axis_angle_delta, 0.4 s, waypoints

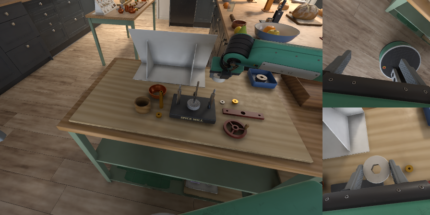R 620 -384 155, 53 -23 -82, -39 -92 0, 57. L 436 419 191, 0 0 -100, 0 -100 0, 110. Base. Camera 133 -17 527, 68 -15 -72, -21 -98 0

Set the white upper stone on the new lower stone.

right position: -5.0 11.8 5.5; rotation: 0.96 -0.12 -0.24 0.3; gripper: 4.7
left position: 0.0 0.1 0.0; rotation: -0.10 -0.99 0.00 0.1
base: 0.0 0.0 0.0
